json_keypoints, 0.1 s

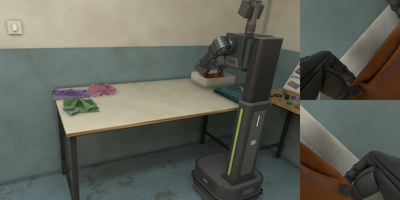R 590 -289 84, 21 0 -98, 98 0 21, 6, tips 16 24 105, 18 42 106, 7 42 108, -11 39 102, -23 40 92. L 588 -119 83, 21 -2 -98, -96 19 -21, 6, tips 16 -22 105, 17 -40 105, 7 -40 106, -11 -38 103, -24 -39 92. Base. Camera -1195 1366 658, 83 -43 -36, -44 -90 6
{"right": {"points": [564.4, -289.5, 201.6, 577.4, -289.1, 81.6, 602.5, -289.0, 87.1], "thumb": [15.7, 24.1, 104.9], "index": [17.9, 42.5, 105.5], "middle": [7.3, 42.2, 107.5], "ring": [-11.0, 39.1, 102.5], "little": [-23.2, 39.9, 91.8]}, "left": {"points": [563.6, -117.0, 200.5, 576.1, -116.5, 80.4, 600.7, -121.4, 85.7], "thumb": [16.2, -21.9, 104.5], "index": [17.1, -40.2, 104.8], "middle": [6.7, -40.0, 106.5], "ring": [-10.7, -38.5, 102.6], "little": [-23.5, -39.5, 91.8]}, "base": [0.0, 0.0, 0.000]}

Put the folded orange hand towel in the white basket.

{"right": {"points": [587.1, -288.5, 184.2, 599.0, -288.6, 64.4, 618.8, -288.5, 68.0], "thumb": [15.8, 50.2, 94.8], "index": [16.0, 27.0, 98.1], "middle": [3.7, 31.3, 101.5], "ring": [-10.6, 37.8, 101.8], "little": [-22.7, 40.1, 91.6]}, "left": {"points": [586.8, -117.8, 183.2, 597.7, -116.6, 63.3, 617.1, -120.0, 66.7], "thumb": [15.1, -47.8, 94.8], "index": [16.0, -25.9, 98.4], "middle": [4.7, -31.7, 101.7], "ring": [-10.6, -38.3, 102.5], "little": [-23.5, -39.4, 91.8]}}
